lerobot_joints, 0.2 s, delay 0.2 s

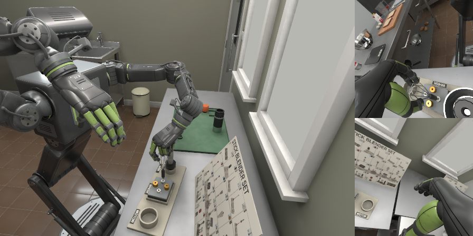R joints 3 137 28 116 120 -62 44, 392 -245 443, 0 0 -100, 100 0 0, 96, tips 15 -12 123, 21 106 124, 4 106 125, -13 107 122, -28 104 102. L joints 95 22 -98 82 132 -72 -76, 435 -1 191, 1 -3 -100, 61 79 -1, 32, tips 15 -22 124, 24 -69 125, 7 -70 125, -10 -43 56, -22 -42 51. Torso joints 445. Base. Camera 709 -552 721, -32 80 -51, 92 39 3
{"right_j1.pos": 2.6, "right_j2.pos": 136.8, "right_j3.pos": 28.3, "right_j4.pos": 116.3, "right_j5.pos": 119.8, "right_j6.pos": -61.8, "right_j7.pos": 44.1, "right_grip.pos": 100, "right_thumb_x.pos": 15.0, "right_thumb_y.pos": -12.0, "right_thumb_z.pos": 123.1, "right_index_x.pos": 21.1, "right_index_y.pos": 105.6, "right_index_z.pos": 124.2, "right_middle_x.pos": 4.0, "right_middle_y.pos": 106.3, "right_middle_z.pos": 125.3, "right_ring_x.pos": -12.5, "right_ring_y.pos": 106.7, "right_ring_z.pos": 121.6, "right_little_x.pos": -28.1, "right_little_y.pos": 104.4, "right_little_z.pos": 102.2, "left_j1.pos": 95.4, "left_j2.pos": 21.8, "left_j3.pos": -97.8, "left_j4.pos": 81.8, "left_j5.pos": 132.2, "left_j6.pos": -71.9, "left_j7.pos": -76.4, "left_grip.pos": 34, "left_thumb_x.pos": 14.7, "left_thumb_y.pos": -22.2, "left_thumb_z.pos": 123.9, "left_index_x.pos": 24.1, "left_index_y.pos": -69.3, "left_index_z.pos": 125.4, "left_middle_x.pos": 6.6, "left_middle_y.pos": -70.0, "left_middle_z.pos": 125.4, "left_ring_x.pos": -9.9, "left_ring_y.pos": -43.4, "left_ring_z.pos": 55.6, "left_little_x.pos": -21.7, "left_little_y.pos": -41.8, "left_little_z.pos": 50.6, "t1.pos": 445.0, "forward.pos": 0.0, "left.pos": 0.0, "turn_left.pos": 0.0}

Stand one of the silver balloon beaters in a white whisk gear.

{"right_j1.pos": 2.6, "right_j2.pos": 136.8, "right_j3.pos": 28.3, "right_j4.pos": 116.3, "right_j5.pos": 119.8, "right_j6.pos": -61.8, "right_j7.pos": 44.1, "right_grip.pos": 100, "right_thumb_x.pos": 14.9, "right_thumb_y.pos": -12.0, "right_thumb_z.pos": 123.1, "right_index_x.pos": 21.1, "right_index_y.pos": 105.6, "right_index_z.pos": 124.3, "right_middle_x.pos": 3.9, "right_middle_y.pos": 106.3, "right_middle_z.pos": 125.3, "right_ring_x.pos": -12.6, "right_ring_y.pos": 106.7, "right_ring_z.pos": 121.6, "right_little_x.pos": -28.2, "right_little_y.pos": 104.3, "right_little_z.pos": 102.2, "left_j1.pos": 94.7, "left_j2.pos": 21.5, "left_j3.pos": -98.4, "left_j4.pos": 81.6, "left_j5.pos": 131.8, "left_j6.pos": -71.1, "left_j7.pos": -77.0, "left_grip.pos": 18, "left_thumb_x.pos": 15.9, "left_thumb_y.pos": -31.0, "left_thumb_z.pos": 122.5, "left_index_x.pos": 23.3, "left_index_y.pos": -64.9, "left_index_z.pos": 124.3, "left_middle_x.pos": 6.5, "left_middle_y.pos": -65.8, "left_middle_z.pos": 124.0, "left_ring_x.pos": -10.0, "left_ring_y.pos": -42.9, "left_ring_z.pos": 55.7, "left_little_x.pos": -20.9, "left_little_y.pos": -41.0, "left_little_z.pos": 51.2, "t1.pos": 445.3, "forward.pos": 0.0, "left.pos": 0.0, "turn_left.pos": 0.0}
